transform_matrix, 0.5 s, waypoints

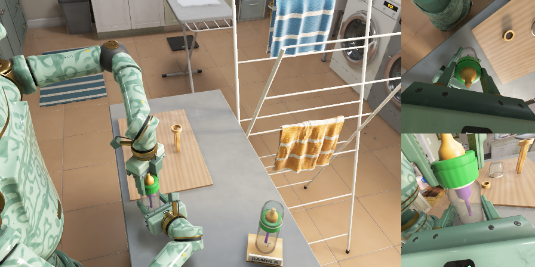R 400 10 47, -34 91 -22, 94 35 0, 56. L 402 5 125, 0 0 -100, 74 67 0, 55. Base. Camera 348 -694 899, 22 73 -65, 96 -27 1
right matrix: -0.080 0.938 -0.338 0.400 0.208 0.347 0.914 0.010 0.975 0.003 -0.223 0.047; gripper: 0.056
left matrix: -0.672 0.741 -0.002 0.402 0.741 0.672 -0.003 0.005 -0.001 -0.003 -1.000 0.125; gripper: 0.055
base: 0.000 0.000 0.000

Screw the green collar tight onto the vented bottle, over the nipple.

right matrix: -0.078 0.938 -0.337 0.400 0.212 0.346 0.914 0.010 0.974 -0.001 -0.226 0.045; gripper: 0.047
left matrix: 0.285 0.959 0.008 0.403 0.959 -0.285 0.000 0.005 0.002 0.007 -1.000 0.121; gripper: 0.045
